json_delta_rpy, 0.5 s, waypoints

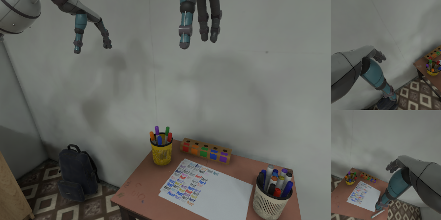R 600 -348 550, 0 0 -100, 100 0 0, 119, tips 21 -14 152, 32 129 154, 8 130 155. L 661 112 498, 0 0 -100, -100 0 0, 119, tips 22 14 152, 34 -129 154, 9 -130 154. Base. Camera 162 -528 595, 75 48 -45, 52 -85 -2

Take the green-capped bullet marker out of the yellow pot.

{"right": {"position": {"x": 0.1, "y": 0.0, "z": 0.5}, "grip": 0.88, "thumb": {"thumb_x": 0.0, "thumb_y": 9.3, "thumb_z": 1.1}, "index": {"index_x": 1.3, "index_y": -13.5, "index_z": 0.4}, "middle": {"middle_x": 0.6, "middle_y": -10.5, "middle_z": 0.0}}, "left": {"position": {"x": 5.9, "y": -0.1, "z": -22.4}, "rotation": {"roll": 0.2, "pitch": 0.4, "yaw": 1.0}, "grip": 0.87, "thumb": {"thumb_x": 0.0, "thumb_y": -10.4, "thumb_z": 1.1}, "index": {"index_x": 0.0, "index_y": 13.5, "index_z": 0.4}, "middle": {"middle_x": 0.0, "middle_y": 10.7, "middle_z": 0.0}}}
